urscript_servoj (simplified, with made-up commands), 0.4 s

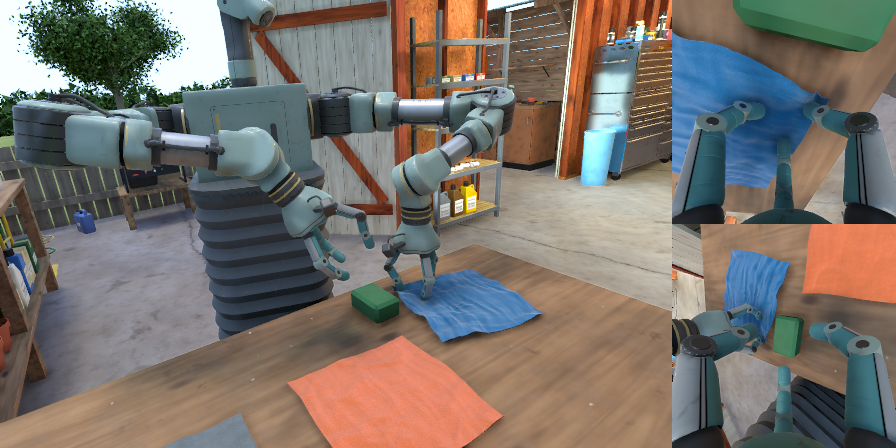R joints 96 14 -103 111 -116 50 11, 425 137 143, 9 58 -81, -14 -80 -59, 67, tips 0 -41 146, 36 21 147, -36 21 147. L joints 90 63 -115 130 -132 84 -74, 351 297 15, 0 0 -100, -50 -87 0, 51, tips 0 34 146, 28 -17 146, -29 -17 146. Torso joints 441. Camera 1052 -10 428, -93 19 -33, 22 97 -8
right: servoj([1.6731, 0.2398, -1.7977, 1.9437, -2.0257, 0.8704, 0.1872])
right: rq_move(135)
right: set_thumb([0.000, -0.041, 0.146])
right: set_index([0.036, 0.021, 0.147])
right: set_middle([-0.036, 0.021, 0.147])
left: servoj([1.5688, 1.0967, -2.0143, 2.2669, -2.2966, 1.4663, -1.2956])
left: rq_move(164)
left: set_thumb([0.000, 0.034, 0.146])
left: set_index([0.028, -0.017, 0.146])
left: set_middle([-0.029, -0.017, 0.146])
set_torso([0.441])

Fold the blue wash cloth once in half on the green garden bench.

right: set_index([0.036, 0.021, 0.146])
left: servoj([1.5608, 1.0894, -2.0145, 2.2717, -2.3045, 1.4652, -1.2806])
left: rq_move(116)
left: set_thumb([0.000, 0.047, 0.146])
left: set_index([0.042, -0.024, 0.146])
left: set_middle([-0.041, -0.024, 0.146])
